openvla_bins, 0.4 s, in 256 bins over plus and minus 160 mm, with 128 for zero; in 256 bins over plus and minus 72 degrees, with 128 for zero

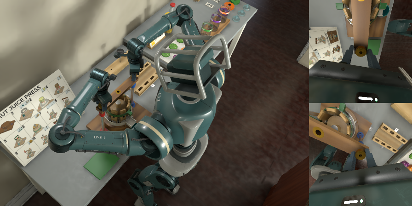R -107 -137 1426, -10 56 82, -8 -83 55, 29. L -249 11 1309, -12 56 82, 64 68 -37, 40. Base. Camera 1395, 11 -56 -82

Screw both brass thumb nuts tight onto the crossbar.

128 129 128 118 177 202 44 128 129 128 139 79 54 93 128 128 128
